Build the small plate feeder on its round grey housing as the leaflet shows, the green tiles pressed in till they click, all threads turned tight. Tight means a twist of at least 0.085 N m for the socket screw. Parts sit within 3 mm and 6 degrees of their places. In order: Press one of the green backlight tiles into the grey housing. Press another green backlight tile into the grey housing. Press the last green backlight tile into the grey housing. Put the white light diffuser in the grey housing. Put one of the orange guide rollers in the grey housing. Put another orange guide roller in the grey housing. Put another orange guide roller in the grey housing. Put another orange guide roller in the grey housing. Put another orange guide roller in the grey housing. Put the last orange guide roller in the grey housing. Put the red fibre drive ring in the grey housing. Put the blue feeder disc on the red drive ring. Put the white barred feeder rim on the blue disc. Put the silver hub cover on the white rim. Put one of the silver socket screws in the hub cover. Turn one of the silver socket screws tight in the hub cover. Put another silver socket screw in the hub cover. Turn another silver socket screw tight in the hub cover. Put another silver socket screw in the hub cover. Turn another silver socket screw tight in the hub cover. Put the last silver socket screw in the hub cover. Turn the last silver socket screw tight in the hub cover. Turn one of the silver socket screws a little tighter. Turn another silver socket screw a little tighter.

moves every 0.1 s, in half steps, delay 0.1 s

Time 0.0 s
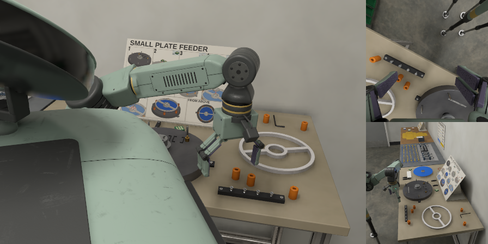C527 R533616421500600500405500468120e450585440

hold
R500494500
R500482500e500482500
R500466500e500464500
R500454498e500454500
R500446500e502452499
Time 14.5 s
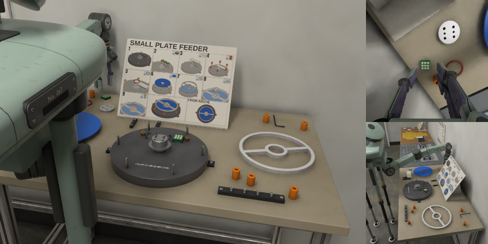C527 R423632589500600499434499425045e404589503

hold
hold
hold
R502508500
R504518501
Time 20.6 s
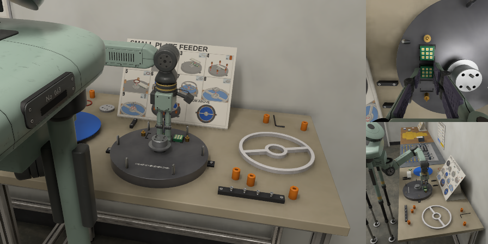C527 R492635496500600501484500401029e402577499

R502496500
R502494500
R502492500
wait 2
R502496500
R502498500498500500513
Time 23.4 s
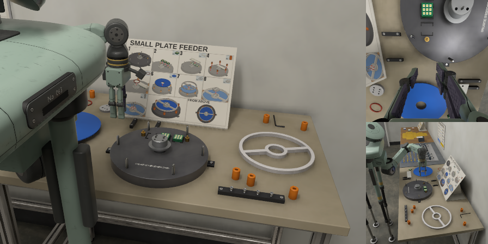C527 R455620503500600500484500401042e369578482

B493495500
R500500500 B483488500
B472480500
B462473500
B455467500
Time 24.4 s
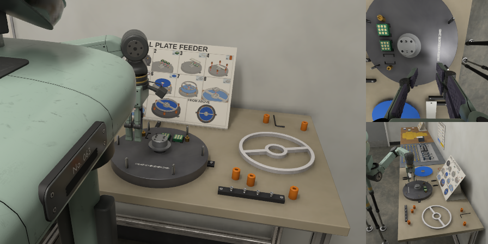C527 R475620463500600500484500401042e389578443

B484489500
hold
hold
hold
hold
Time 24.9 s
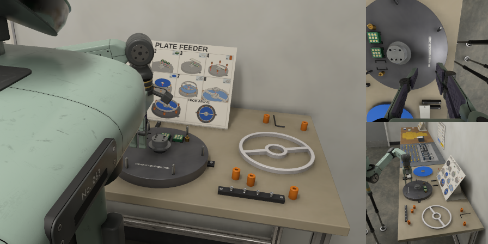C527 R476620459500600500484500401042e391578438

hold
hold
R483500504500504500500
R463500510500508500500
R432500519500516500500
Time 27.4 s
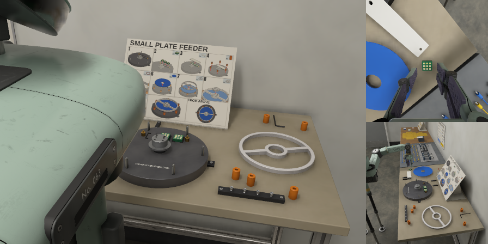C527 R377632483500600500418500443045e361587396

hold
R500508500
R500518500500498500500
R498528500
R498534501500498500500
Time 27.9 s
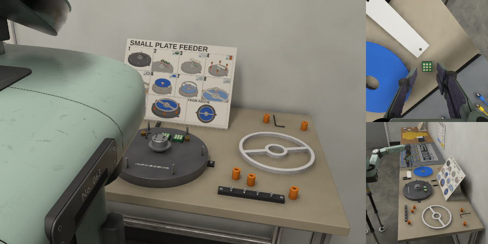C527 R377635483500600500418500442045e361588396

R500534502
R500528500
R500520498
R500512500500500500473
hold
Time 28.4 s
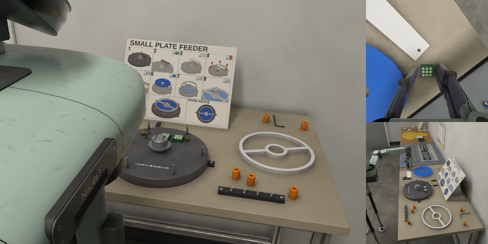C527 R377643483500600500419500442045e360591395

hold
hold
hold
hold
hold
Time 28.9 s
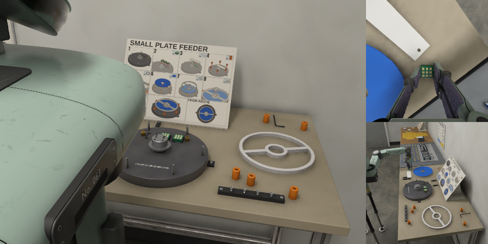C527 R377643484500600500419500442030e360592395

hold
hold
R502492500500498500500
R508480500
R526460502500494500500
R548444507500490500500
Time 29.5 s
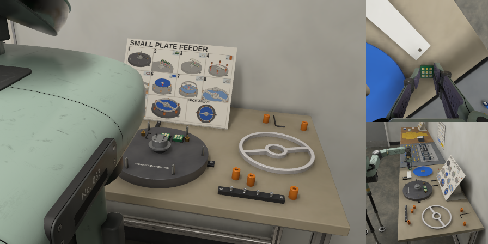C527 R377641484500600500419500441029e360591396

R573434511500484500500
R594438512499480498500
R612450514500478500500
R616470513500476500500
R620486514500474498500
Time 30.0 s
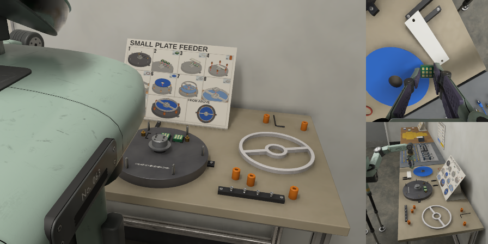C527 R399625487499600500430500429029e366580404

R624494515500474498500
R623498517500474498500e546472558
R624500515500472498500e551478563
R626500515500472498500e552504574
R623502517500474500500e558508575
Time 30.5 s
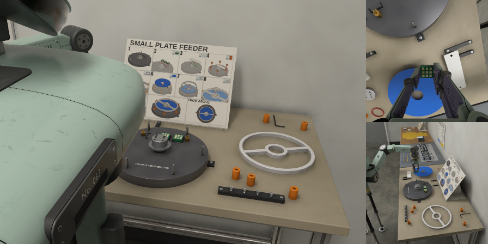C527 R436623492500600500452500412029e380574425

R623502517500474500500
R622500514502474499500
R620500514502474499500e573512567
R616504515500474498500e575520565
R589514513500480500500
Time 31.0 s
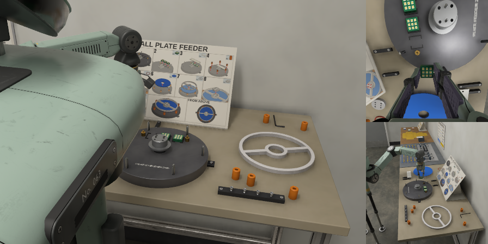C527 R466623496500600500473500404029e396574440

R562520507502486500500
R530520503
R508518502500498498500
R502510500
hold
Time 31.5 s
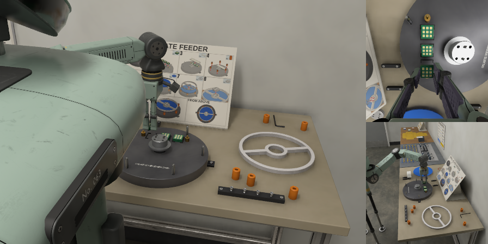C527 R480628498500600500484500401029e406576448

hold
hold
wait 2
R504518499
R507532497500502500500
R502530499
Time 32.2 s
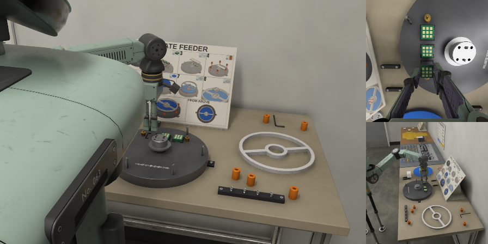C527 R481631498500600500483500401029e406578449

R496518501
R493512503
R493512503
R498516500
R500520500
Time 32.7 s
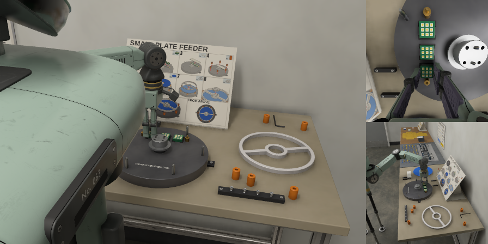C527 R480635498500600500483500402029e405579449

R500522500
R500520500
R500508500
R500496500
R500492500
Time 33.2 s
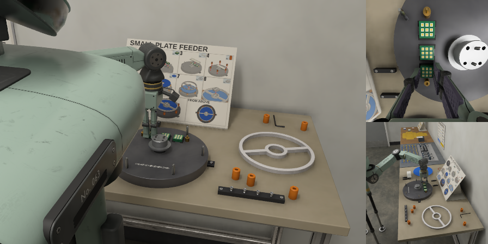C527 R481635498500600500483500402029e405579449

hold
hold
R500496500
R500498500500500500513
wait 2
R500502500
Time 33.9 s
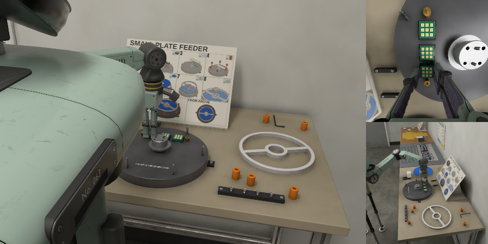C527 R481635498500600500483501402034e405579449

hold
hold
R500498500
R500490500
R499478498
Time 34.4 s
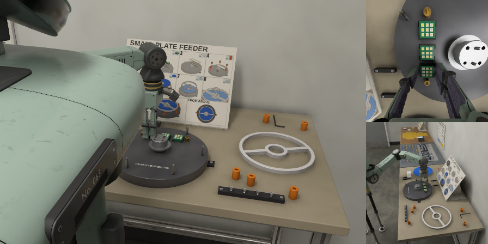C527 R481635498500600500483500402042e405579449

R495458495
R488444489500500500503
R469448474
R446462458499498498504
R422480449
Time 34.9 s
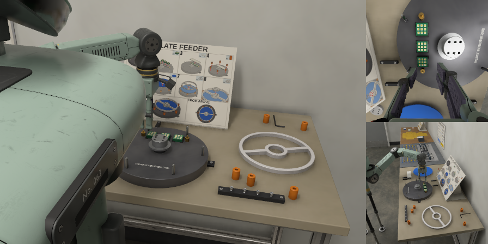C527 R474622493501600500483500401048e399573442

R404496446499500496504
R393506450497500495500
R390510462497500497504
R384512470497498497500
R386512477497498497503
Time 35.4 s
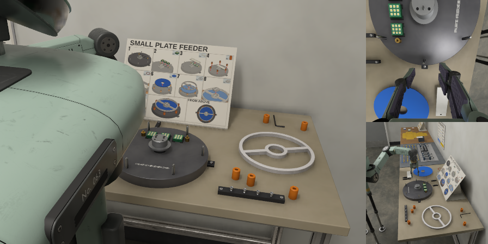C527 R449623481504600500484501401055e380577426

R383512481499500498500
R385514483499500498503
R389516482499500498500
R400518480499500498500
R422524484499498498500
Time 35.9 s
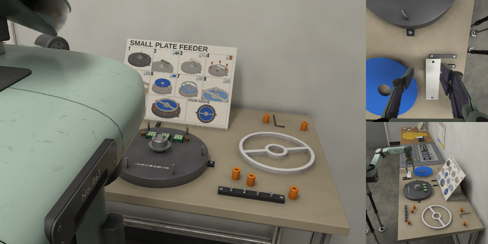C527 R418626475508600499484500401060e365586405

R449528488
R475526494
R494518499
R500510500
hold
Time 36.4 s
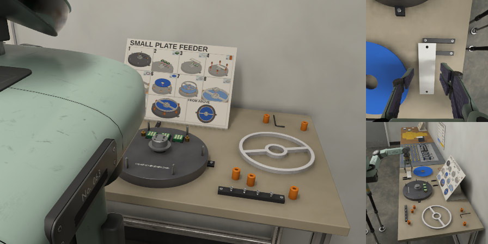C527 R409632473509600499485500401060e361591397

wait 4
R500498502
hold
hold
hold
R500508500
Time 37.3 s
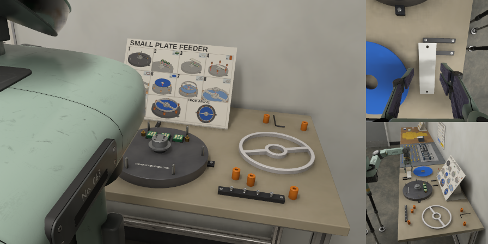C527 R409632473509600499485500401060e361591397

R500518500
R500528498
R500534498
R500532498
R500526500
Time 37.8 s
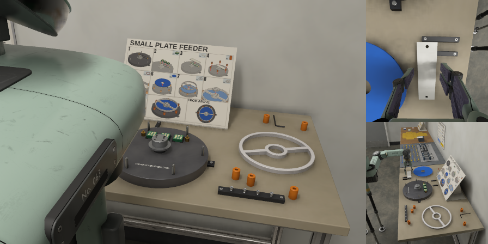C527 R409639473509600499485500401060e360594396

R500518500
R500510500
R500504500
R500500500500500500482
R500500500
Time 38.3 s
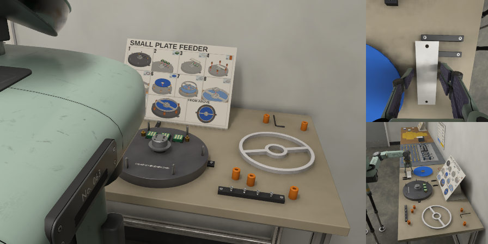C527 R409642473509600499485500401060e360596396

hold
hold
hold
hold
R500498500
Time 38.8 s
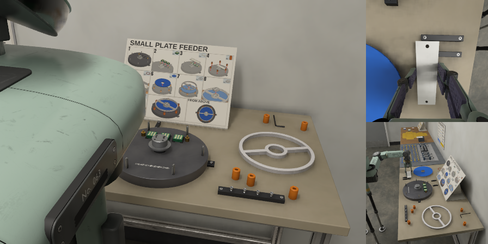C527 R409642473509600499485500401048e360596396

R502492500500500500493
R508480502
R525462506
R547444511500502502504
R572434519
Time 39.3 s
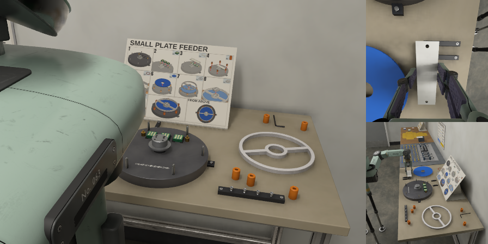C527 R414634474508600499485500401047e362592400

R593430524501500502500
R601436526501500502500
R607444525
R612456529501500502500
R616470530501500504500e573454575
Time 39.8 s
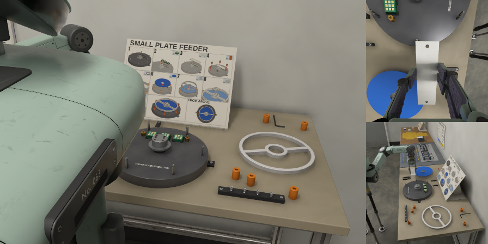C527 R442618482505600499484500401047e376578421

R620486531
R620498531501502502500
R618508530
R618514530503500503500
R616522530
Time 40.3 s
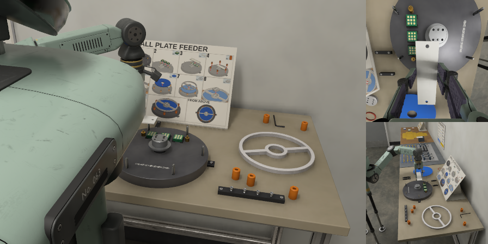C527 R475617491502600499484499401047e400571442

R609526528501500502500
R587532523
R560536516
R527530508502500499500
R505520503
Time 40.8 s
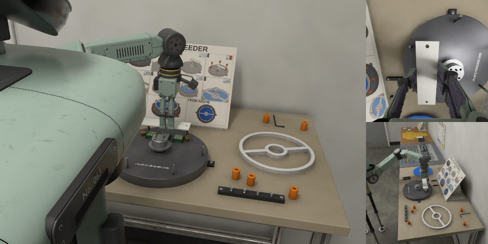C527 R495625496500600500484500401047e417574452

R500512502
hold
hold
R498500500
hold
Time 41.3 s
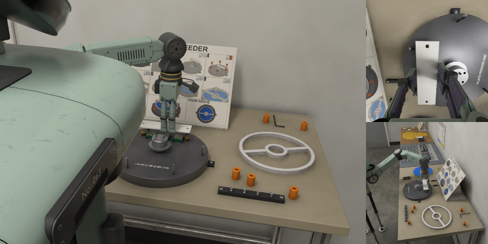C527 R495627496500600500484500401047e416575452

hold
R500510500
R500520498
R500528498
R500528500
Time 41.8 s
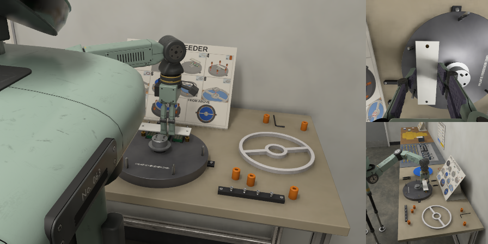C527 R495630496500600500484500401047e416576452

R502520500
R500512500
R500506500
hold
hold
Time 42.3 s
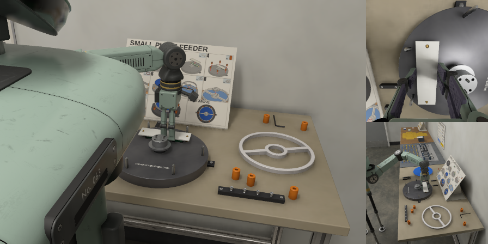C527 R495634496500600500484500401047e416578453

R500500500500500500510
R500500500500500500509
hold
hold
R500498500
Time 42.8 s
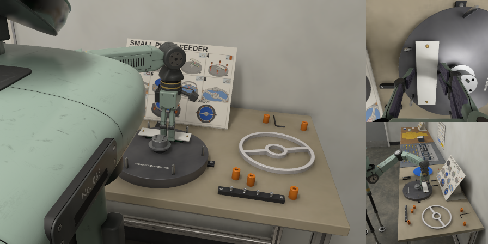C527 R495634496500600500484500401057e416578453

R504490501
R510476500
R533458502
R559444504500500500496
R589442496
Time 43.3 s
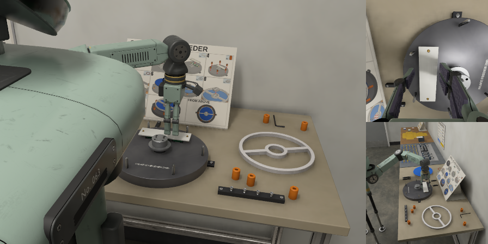C527 R500627496500600500484500401057e419576454

R605450484500500500493
R608468460
R601488438502500500496
R590504416e558510506
R576512403500500500496e546516507
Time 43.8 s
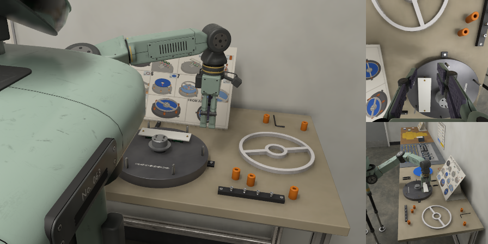C527 R528618486500600500484500401045e442571456

R568518397
R563522392500500498497
R563528392
R562532404e558516499
R555536425e555528503
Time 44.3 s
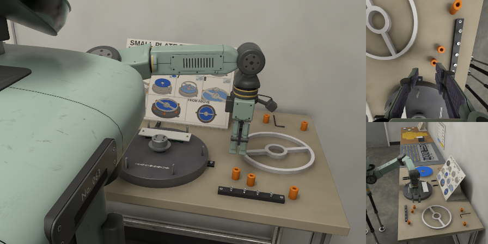C527 R548625456500600501484501401040e458573456

R541538448e543524502
R521530474e522512501
R506522491
hold
R500504502
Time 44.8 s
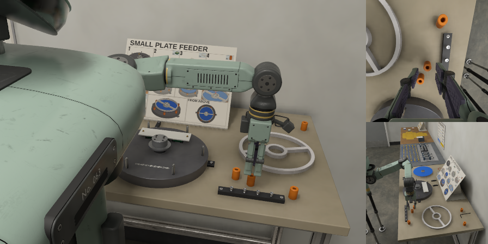C527 R554632449500600500484500401040e464577457

hold
hold
R500508498
R500518498
R502526499500502502500
R502530499
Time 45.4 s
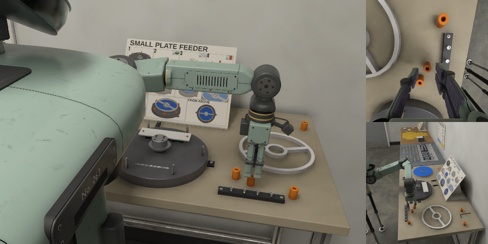C527 R554634449500600500484500401040e464578457

R500524498
R500514498500500500476
R500506500
hold
hold
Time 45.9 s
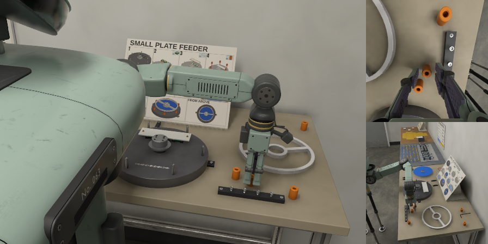C527 R554639448499600500483500401036e465580458

hold
hold
hold
R498492500500500500494
R494482501
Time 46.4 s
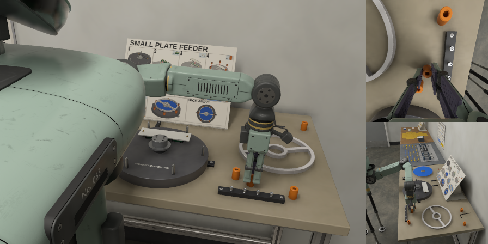C527 R554639448499600500483500401020e465580458

R482462500
R465442500
R442428501
R422424500
R408434499
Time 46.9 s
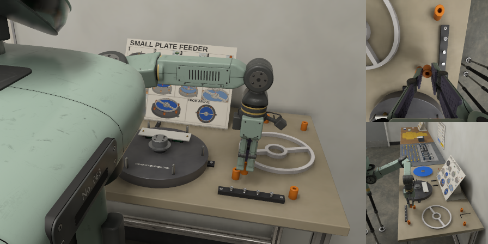C527 R546627448500600500483500401020e457574457

R400448499
R391468499
R385482499
R387496500
R395504500
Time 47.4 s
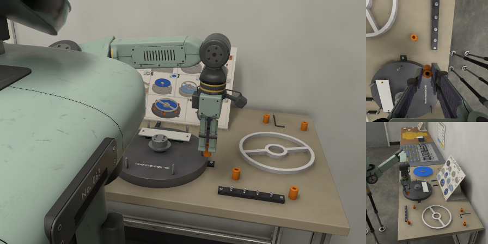C527 R519615448500600501483501401020e430569454

R418514499
R445522499
R473522500
R492518500
R500510500500500500500
